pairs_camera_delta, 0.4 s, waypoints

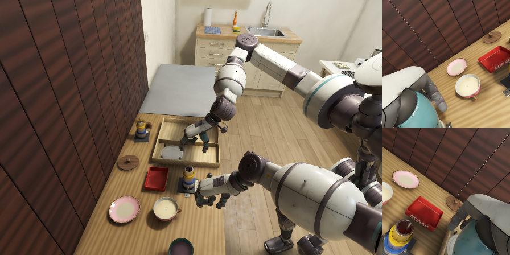R 11 103 1059, -5 79 61, -100 -6 -1, 58, tips 22 6 153, 22 114 155, 9 54 92. L 67 277 790, -5 79 61, 100 6 0, 27, tips 21 -25 153, 22 -91 155, 9 -54 92. Camera 900, 4 -79 -61

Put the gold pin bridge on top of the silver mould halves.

R: position x=+24 y=-46 z=+87 rotation rx=-0.1 ry=-1.4 rz=-1.0 grip=-14 thumb thumb_x=+0 thumb_y=+8 thumb_z=+0 index index_x=+0 index_y=-12 index_z=+0 middle middle_x=+0 middle_y=+0 middle_z=-1 | L: position x=+0 y=+0 z=+0 rotation rx=-0.1 ry=+0.0 rz=-0.1 grip=-1 thumb thumb_x=+0 thumb_y=+0 thumb_z=+0 index index_x=+0 index_y=+0 index_z=+0 middle middle_x=+0 middle_y=-1 middle_z=+0
